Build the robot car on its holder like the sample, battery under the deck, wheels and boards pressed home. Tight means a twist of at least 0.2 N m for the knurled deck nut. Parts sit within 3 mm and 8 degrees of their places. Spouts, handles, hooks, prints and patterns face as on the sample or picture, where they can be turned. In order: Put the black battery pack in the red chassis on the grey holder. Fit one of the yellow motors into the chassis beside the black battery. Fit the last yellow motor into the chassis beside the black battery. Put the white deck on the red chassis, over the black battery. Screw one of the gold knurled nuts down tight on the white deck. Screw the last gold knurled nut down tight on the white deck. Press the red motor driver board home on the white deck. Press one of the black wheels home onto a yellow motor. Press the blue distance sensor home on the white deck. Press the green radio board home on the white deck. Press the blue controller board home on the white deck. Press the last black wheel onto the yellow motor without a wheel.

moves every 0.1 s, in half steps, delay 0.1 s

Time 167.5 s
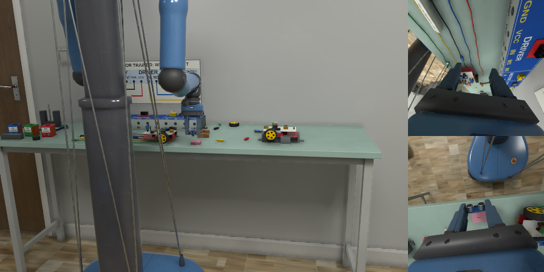C514 R485603665498599486401500515041e472534596 L393582740542589482554491584065e371534671

R499508496
hold
hold
hold
B500498500
B501493500
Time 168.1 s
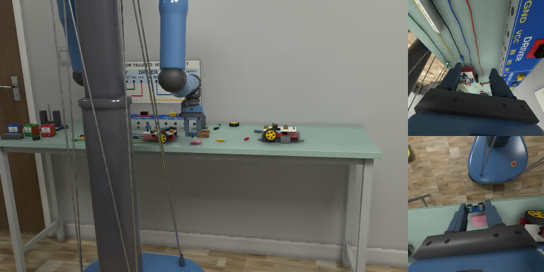C514 R485604664497599484401500515041e472534596 L393582740542589482554491584065e371534671

B502485500
B503477500
B503469500
B504462500
B505457501
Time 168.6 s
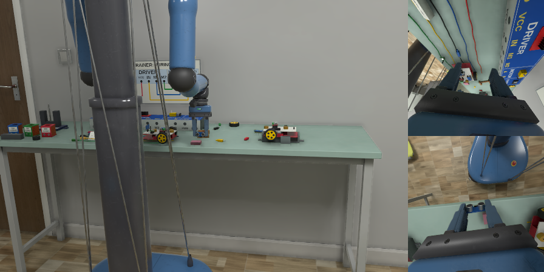C514 R496604663498599484401500515041e482534595 L404582739542589482554491584065e380534670

B506452501
B506447500
B506443500
B507440501
B507437501
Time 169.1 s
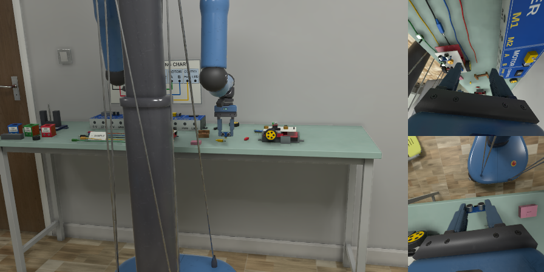C514 R525604660498599484401500515041e509534592 L432582736542589482554491584065e408534667

B507437500
B507437500
B507438501
B507439501
B507442500
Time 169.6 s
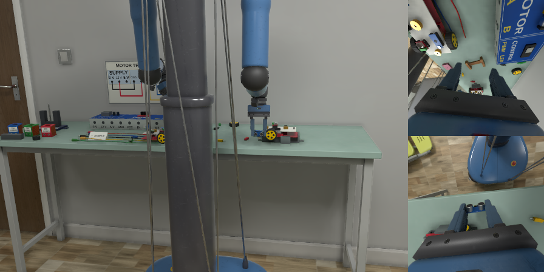C514 R560604656497599484401499514041e544534588 L467582732542589482554492584065e442534663

B506446500
B505451501
B505456501
B505462500
B504468500
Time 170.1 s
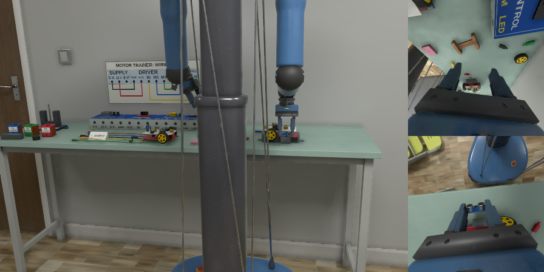C514 R588605654497599484401499514041e573534585 L495582729542589482554492584065e471534660

B503475500
B502483500
B501491500
hold
hold
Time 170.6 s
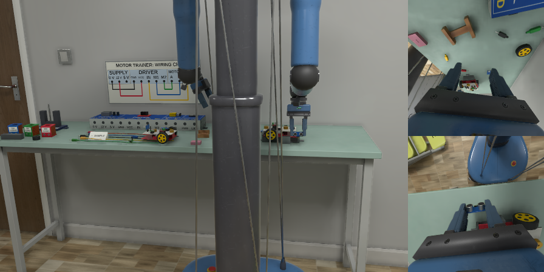C514 R598605653497599484401499514041e585534584 L505582728542589482554492584065e484534659

hold
hold
hold
hold
R501494506500496500500 L513496493500498500460
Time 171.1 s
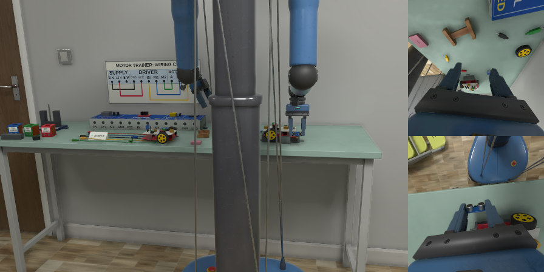C514 R597604653497599484401500514041e585534584 L505582728542589482554492584065e483534659

R500486510502490500500 L525494484500494500460
R499482516502482500500 L547496472498486498460
R500482520502474500500 L569500459495480497500
R501484522504468499500 L585504449495474497460
R503484522504466501500 L593508446495470495462
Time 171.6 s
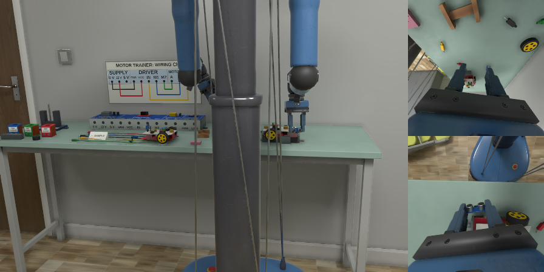C514 R597600657501599486400500495041e587535586 L520582719545588486540493591030e486537648

R503486522504464501500 L595512445495470495500
R501486522504464501500 L593514446495470495500
R499488523504464501500 L591514448496470493500
R499488523504464501500 L591516448496468493500
R500488520504464501500 L591518448497468495500
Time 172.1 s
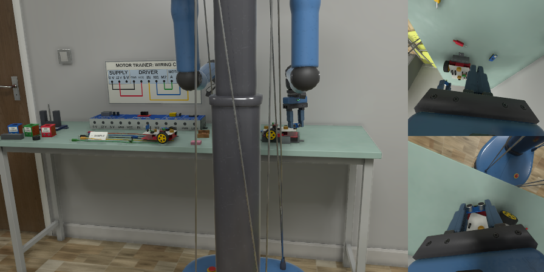C514 R598597663503599490407500464041e588535589 L543585706551586496515496599004e485538635

R500490520504464501500 L591520448496470493500
R500492520505464503500 L590522450496470493500
R500492520503464503500 L584524453496472493500
R500492520502466502500 L569524461499476494500
R500492518502466502500 L553522470499482496500
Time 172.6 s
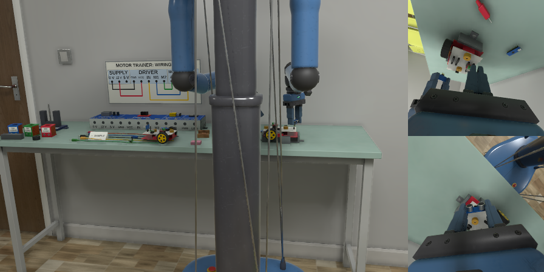C514 R598595669504600495424500435041e588536592 L566591692555583508488499599004e480538628

R500492518503464503500 L535518482499488496500
R498494521503464503500 L518514490
R498496519503464503500 L507508496500498498500
R497496517503464503500
R500496518503466503500
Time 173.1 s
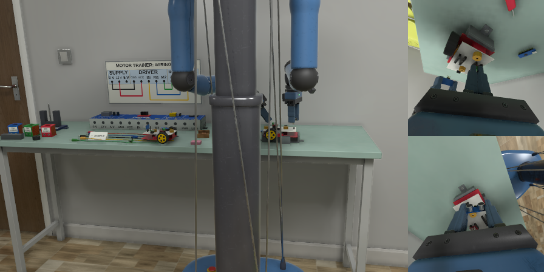C514 R598593674501600499454500411041e588537595 L573595688556582512479500598004e480538629

R499500516503468503500
R499502515501474504500
R500504510500480502500
R499508506500486500500
R499508504500492500500
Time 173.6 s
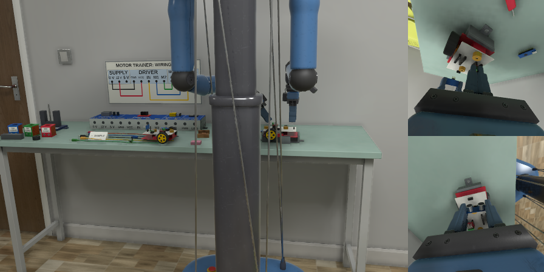C514 R598594678499600500474500403041e588537598 L573595688556582512480500598004e480538629

R500504502500496502500
hold
hold
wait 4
R498500500
hold
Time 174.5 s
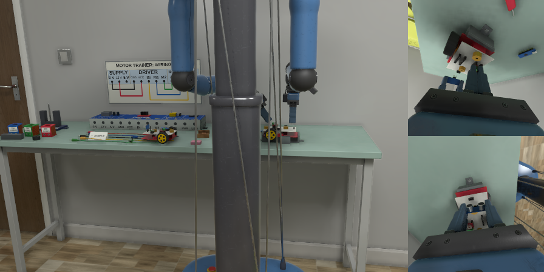C514 R598595678498600500477500403041e588537599 L573595688556582512480500598004e480538629

R498500500
hold
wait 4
R509502506500498498500 L497508497500498502500
R519508510500496498500 L493514495
R517512511 L495518497500498500500
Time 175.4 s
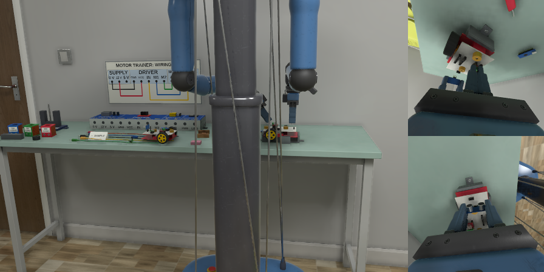C514 R598595679499600500477500403041e588537599 L573595688556582512479500598004e480538629

R510516508 L498518500
R505516503502500498500 L500516500
R502516500 L500512500
R500516500
R500518500
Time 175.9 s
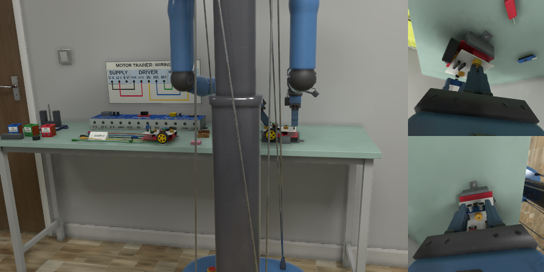C514 R601599680500600501478501402041e588537601 L572599688556582513478500598004e480538629

R500522500
R500526500
R500532500
R500536500
R500538500
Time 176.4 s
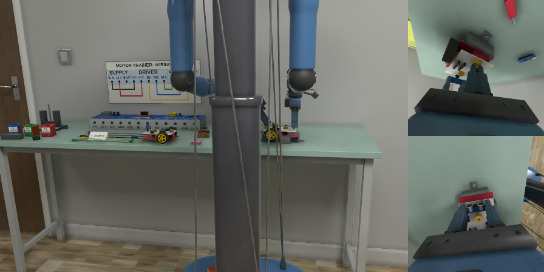C514 R601600680501600501478501402041e589537602 L572599688556581514478499598004e480538629

hold
hold
R500528500
R500518500
R500510500 L500510500
R500504500498498502510 L500508500
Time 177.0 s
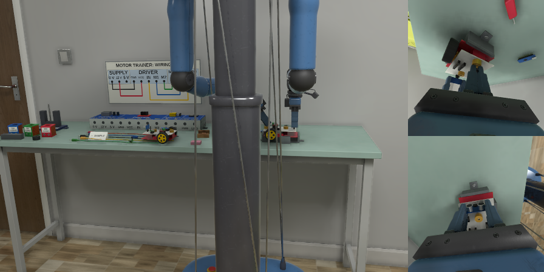C514 R601600680501600501478501402041e588538602 L572599688556582513478499598004e479538629

R500500500498498502505 L500504500
R500500500500500500500 L500500500
hold
hold
hold
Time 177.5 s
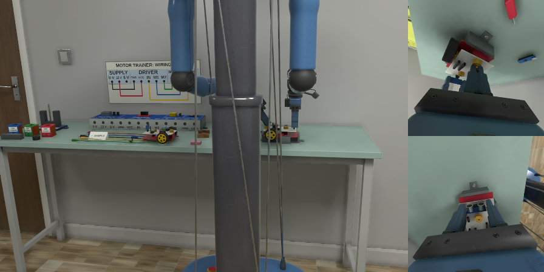C514 R601600680500600500479500402046e588538601 L572599688556582513478500598004e479538629

hold
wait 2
R500488500500500500514 L500486500
R500472500 L500470500500500500529
R503450497500502500500 L492460502
R507436496500504500500 L480456504500502502500
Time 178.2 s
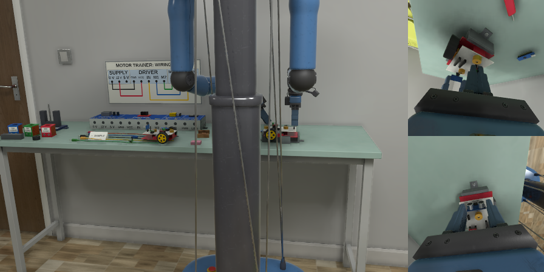C514 R601596680500600500479500402046e588537601 L572594688556582513478500598004e479538628

R513438495502506500500 L453460512499504506500
R515448495502506500500 L425468520498506509500
R513472495502506500500 L405476524498508511500
R510492498 L395482524498510511500
R505500497500502500500 L391488525499510513500
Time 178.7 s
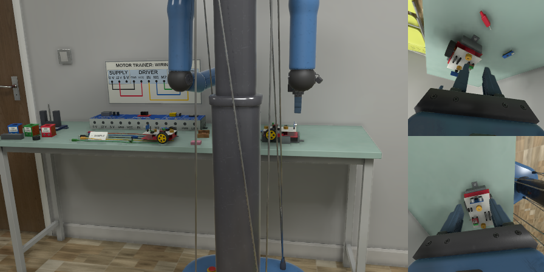C514 R604583679500600502474502403060e588537601 L557586692551585509482500598033e477537624

L390492523499508513500
R500502500 L388494520499508513500
L387494518499508515500
L387498516499510515500
L386500514499510515500
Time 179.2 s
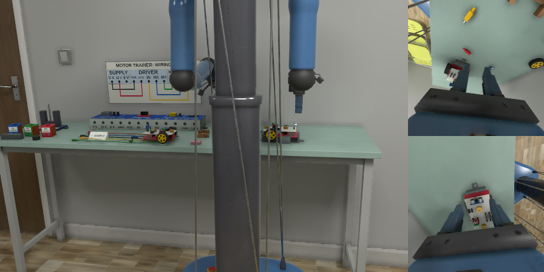C514 R605583679500600502473502404060e588537601 L526583698542590504491500600033e480537618

L386500512499508515500
L386502510499508515500
L385504506499510515500
L384506504499510515500
L384506504501510514500
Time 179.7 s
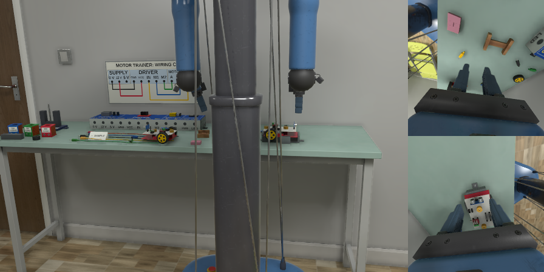C514 R605583679500600502473502404060e588537601 L496583701532595500500500600033e486537622

L384508500501510514500
L383510498499508515500
L385510496499508515500
L386512494501510514500
L385516490501510514500
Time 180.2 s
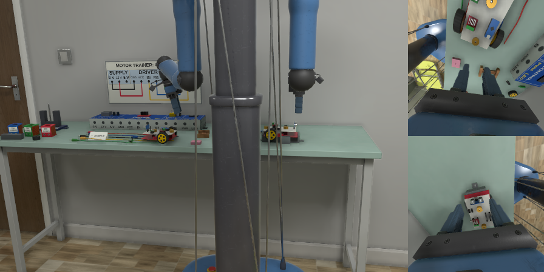C514 R605583679500600502473502404060e588537601 L461585700520598498509500600033e486538631

L385518490501510516500
L385520488501510516500
L386524485501508514500
L390530482502508512500
L396536481502508512500
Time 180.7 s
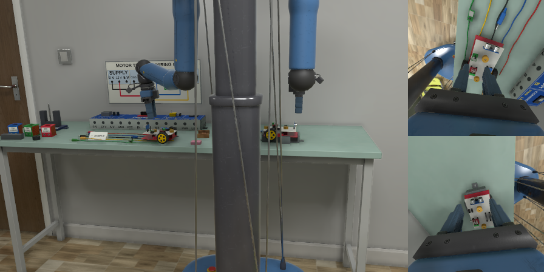C514 R605583679500600502473502404060e588537601 L434590697509600499517500599033e481538638

L404542482501508512500
L424546488502506510500
L447546491502504508500
L472538494
L489526498501502504500
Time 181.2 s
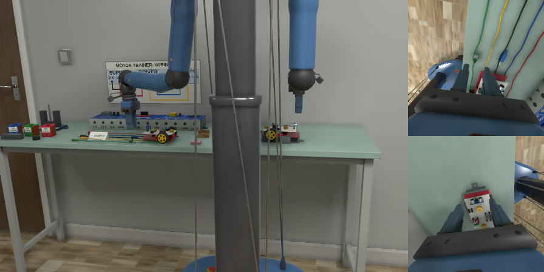C514 R604583679500600502473502404060e588537601 L411602693501600500523500597033e472537643

L496512501
hold
L500500500
hold
hold
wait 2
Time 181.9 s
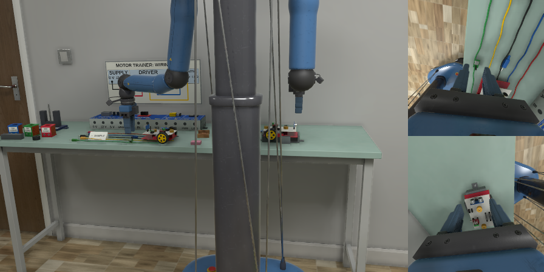C514 R604583679500600502473502404060e588537601 L410605693500600500524500597033e472537643

L502504500500502500500
L502510500500506500500
L500522500500506500500
L500532500500506500500
L500532500
L500528500
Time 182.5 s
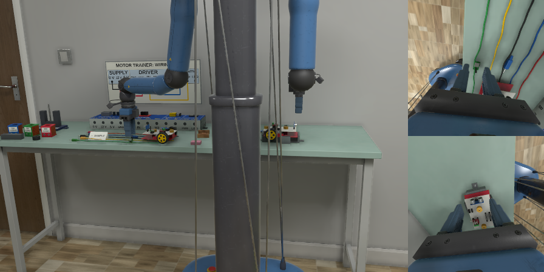C514 R605583679500600502473502404060e588537601 L410610693500600500528500596033e472536644

L500522500
L500516500
L500508500
hold
L500500500
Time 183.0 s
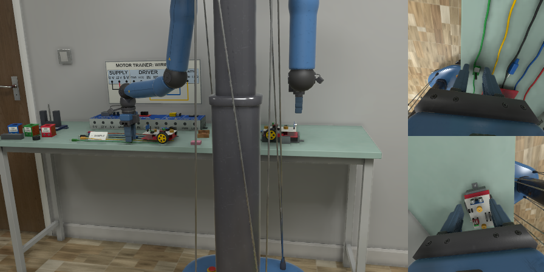C514 R604583679500600502473502404060e588537601 L410615693500600500528500596033e471536644

L500500500500500500467
L500502500
hold
hold
hold
hold
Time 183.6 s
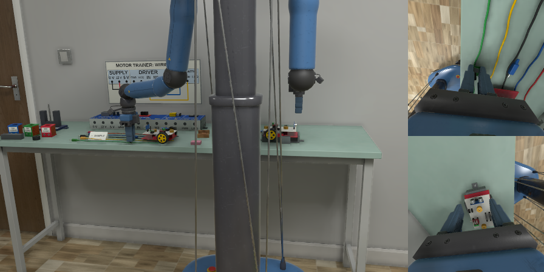C514 R604583679500600502473502404060e588537601 L410615693500600500528500596014e471536644

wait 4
L500486500
L500468500
L500440500
L502416500
L502402500
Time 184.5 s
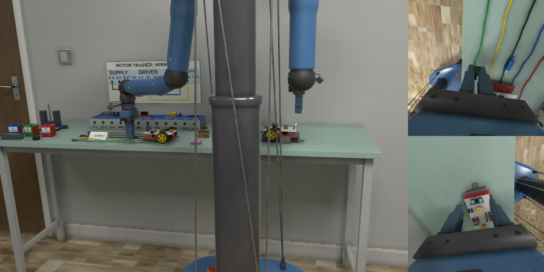C514 R604583679500600502473502404060e588537601 L410608693499600501528500596014e472537643

L502400500
L500412500
L500432500
L500460500
L498482500
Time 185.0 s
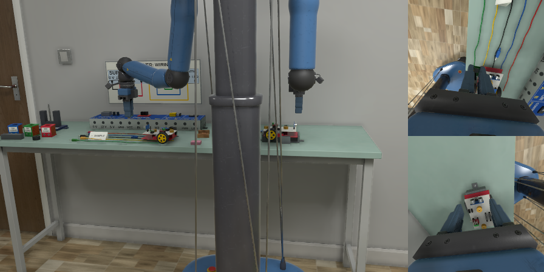C514 R605583679500600502473502404060e588537601 L411584693499600501528500596014e473537643

hold
hold
hold
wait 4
B500501497
B500503488
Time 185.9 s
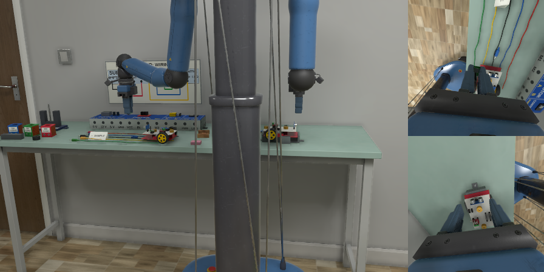C514 R605583679500600502473502404060e588537600 L410582694500600500528500596014e472537644

B500504475
B500506462
B500507450
L500500500 B500509441
B500510434
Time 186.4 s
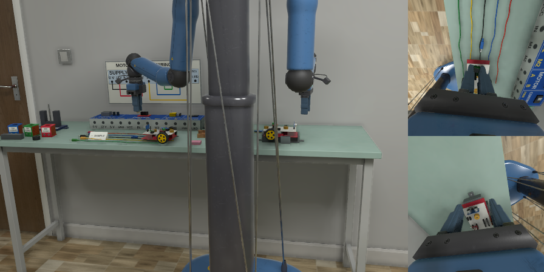C514 R611583669500600502461502408060e585537595 L421582710500600500541500591014e474537651

B501511429
B501511426
B501511426
B500511429
B500510434
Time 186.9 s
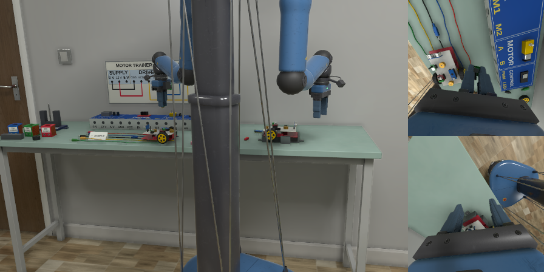C514 R621583645501600502435502424060e573537581 L451582740500600500566500575014e486537669

B500509442
B500507450
B500506462
B500504474
B500502488
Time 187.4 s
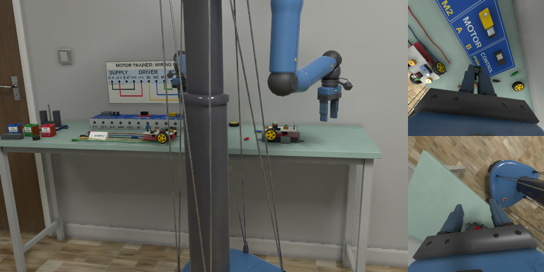C514 R624583631501600502423502436060e566537576 L472582753500600501577500563014e494537676

hold
hold
L505488497 B500500500
L516478490500498500500
L541476479500492500500
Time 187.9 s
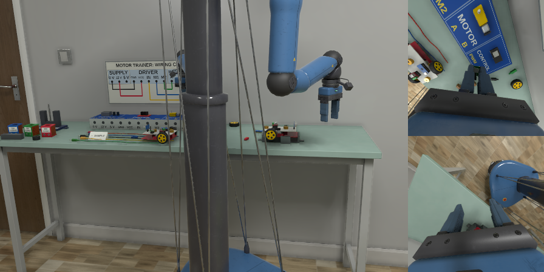C514 R624583630501600502423502437060e565537576 L474580753500600501578500562014e495537677

L565476468500488500500
L583480458500486500500
L592488452500486498500
L594494451498484498500
L594498453498484498500
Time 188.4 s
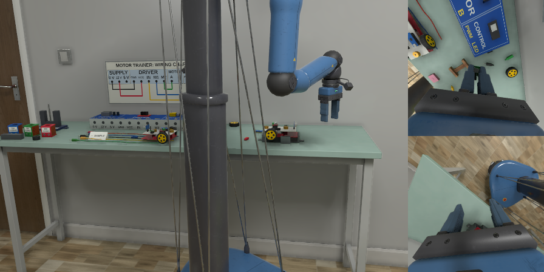C514 R624583630501600501423502437060e565537576 L494575743499600501570500571014e499538667

L594502453500484498500
L594504451500484498500
L594506451500484498500
L594508453500484498500
L596510453500484498500
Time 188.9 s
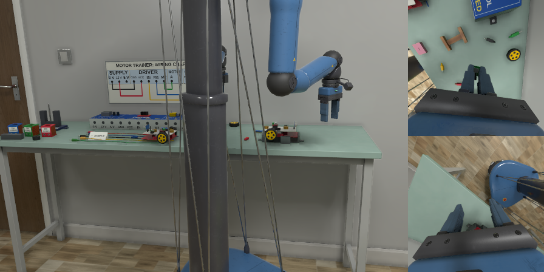C514 R624583630501600501423502437060e565537576 L520576729499600501558500581014e498538656

L596510453500484498500
L594512453500484498500
L594514453498484498500
L596514453498484498500
L596516453500484498500
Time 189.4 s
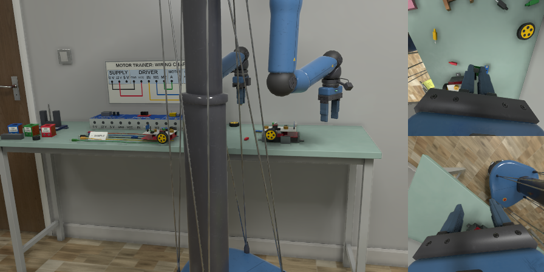C514 R624583630501600501423502437060e565537576 L546579716499600500546500589014e495538656

L594518453500484498500
L594520453500484498500
L595522455500484498500
L595524455498486498500
L591528456498486498500
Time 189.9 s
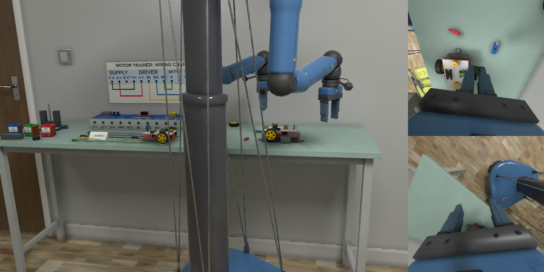C514 R624583630501600501423502437060e565537576 L571585703499600501532500595014e502538663

L583532460500486498500
L567534467500488498500
L550532477500492498500
L530526487500496500500
L515518495500498500500
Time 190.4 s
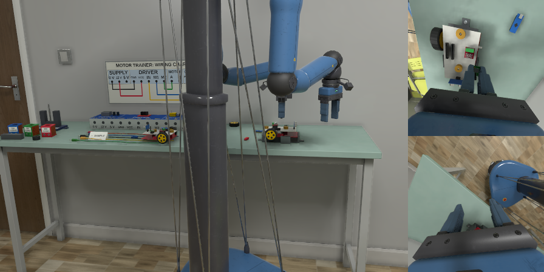C514 R624583630501600502423502437060e565537576 L589593694500600500522500598014e513537667

L503510497
hold
L500500500
hold
hold
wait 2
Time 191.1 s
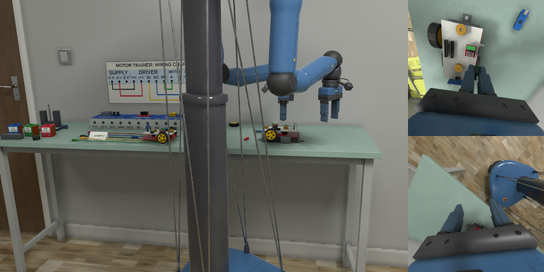C514 R624583630501600502423502437060e565537576 L590595694500600500521500598014e515537667

L502498500
hold
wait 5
L506504491500500498500
L512510481
L511514483
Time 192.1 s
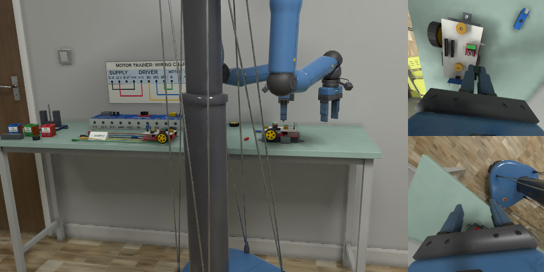C514 R624583630501600502423502437060e565537576 L591595693500600500522500598014e515536667

L506518491
L503518495
L502516498
L500516500
L498520500
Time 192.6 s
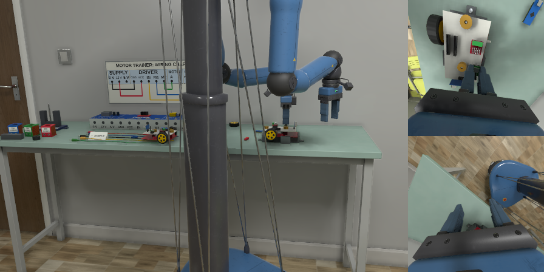C514 R624583630501600502423502437060e565537576 L593600690500600500522500598014e516536667

L498524500
L498528500
L498534500
L498540500
hold
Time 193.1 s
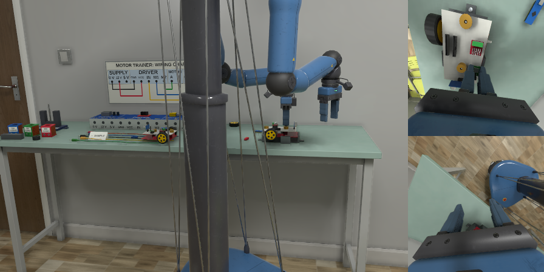C514 R623583629502600502423502437060e565537576 L593601690501600500522499598014e517536667

hold
L498532500
L498522498
L498512498
L498504498498500500510
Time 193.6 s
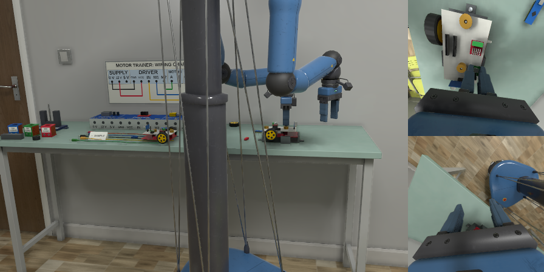C514 R623583629501600502423502437060e565537576 L593601690501600501521499598014e517536667

L498502500498500500506
L498500500
hold
hold
L500500500
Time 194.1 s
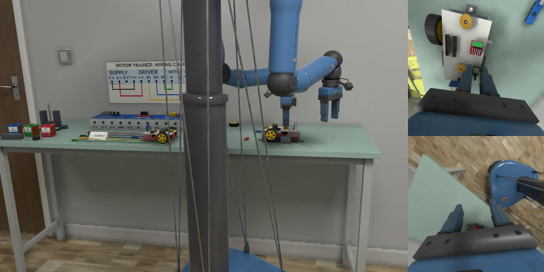C514 R624583630501600502423502437060e565538576 L593601690501600500522500598020e516536667

hold
hold
L500488498
L500474500
L500466502
L502466508500500500517
